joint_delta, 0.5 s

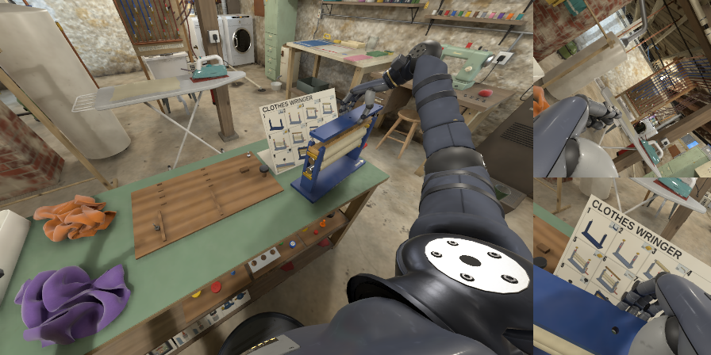R joints 61 66 -17 60 85 -96 -22, 528 -562 281, -8 25 -96, 97 24 -1, 52, tips 15 12 125, 21 79 126, 4 79 126, -12 79 122, -28 79 109. L joints -22 14 42 139 81 -37 56, 415 340 291, 67 -72 17, -73 -68 -3, 96, tips 15 12 123, 21 -106 124, 4 -106 125, -13 -107 122, -28 -104 102. Torso joints 649. Base. Head -26 46. Camera 124 -36 582, 63 -30 -72, -43 -90 0

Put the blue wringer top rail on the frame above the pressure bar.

R441511514518522534494485t503539490i500482497m500487497r500495500l500498500 L498500502499505500497500 B500500500
